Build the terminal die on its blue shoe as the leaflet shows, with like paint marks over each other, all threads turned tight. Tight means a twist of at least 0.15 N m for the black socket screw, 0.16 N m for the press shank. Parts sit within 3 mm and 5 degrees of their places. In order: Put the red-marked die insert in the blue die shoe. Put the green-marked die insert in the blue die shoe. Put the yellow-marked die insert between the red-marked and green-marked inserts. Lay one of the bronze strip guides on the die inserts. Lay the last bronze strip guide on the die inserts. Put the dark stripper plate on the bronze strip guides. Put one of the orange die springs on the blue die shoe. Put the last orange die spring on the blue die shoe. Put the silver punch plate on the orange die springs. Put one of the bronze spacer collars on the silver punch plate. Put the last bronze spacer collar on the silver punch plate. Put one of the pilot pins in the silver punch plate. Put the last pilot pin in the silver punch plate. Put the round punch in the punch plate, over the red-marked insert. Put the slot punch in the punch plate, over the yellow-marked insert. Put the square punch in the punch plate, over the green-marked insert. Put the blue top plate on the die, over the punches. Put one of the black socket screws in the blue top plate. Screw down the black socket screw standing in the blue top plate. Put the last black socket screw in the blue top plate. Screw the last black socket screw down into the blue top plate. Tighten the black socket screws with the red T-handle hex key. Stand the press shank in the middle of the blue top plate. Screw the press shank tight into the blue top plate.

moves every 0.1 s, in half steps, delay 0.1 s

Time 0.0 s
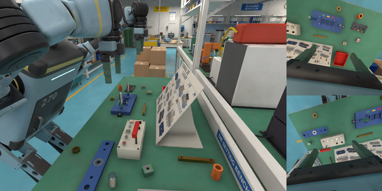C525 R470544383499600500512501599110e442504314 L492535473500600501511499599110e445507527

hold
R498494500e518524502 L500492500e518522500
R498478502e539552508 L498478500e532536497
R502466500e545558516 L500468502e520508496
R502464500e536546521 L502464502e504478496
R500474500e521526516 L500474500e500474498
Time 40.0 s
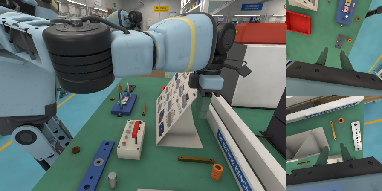C525 R543564347500600500489500401038e475512312 L485541511500600501401500512039e412497537

R514578504
R508564503
R504548503
R502534500
R502520500
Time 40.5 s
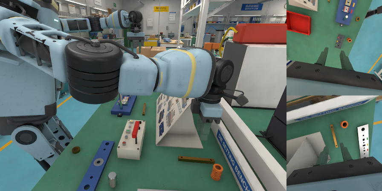C525 R546584348500600500489500401038e476520317 L485541511500600501401500512039e412497537

hold
R500502500
hold
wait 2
R500510500498498500500
R500520500
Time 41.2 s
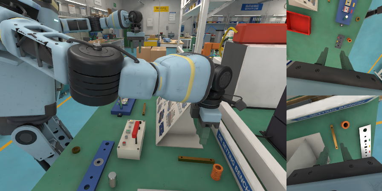C525 R546586348500600500489500401038e476521318 L485541511500600501401500512039e412497537

R498536500
R498546500
R498552500
R500552500
R498552500
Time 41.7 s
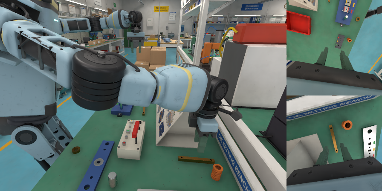C525 R546597347500600499490499400038e476525321 L485541511500600501401500512039e412497537

R498550500
R500544498
R502536500
R502524500
R500516500
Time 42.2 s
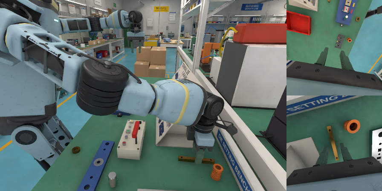C525 R546609347500600499490499400038e477530325 L485541511500600501401500512039e412497537

hold
hold
R500500500500500500462
hold
hold
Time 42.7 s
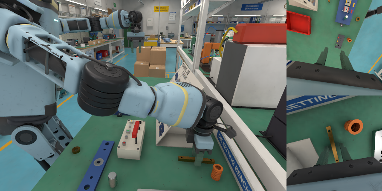C525 R546611347500600499490499400021e477531325 L485541511500600501401500512039e412497537

hold
hold
hold
R500488500 L495504505498500500540
R500474500502500500500 L486512514498502500540
R500454500 L474522526500502500540
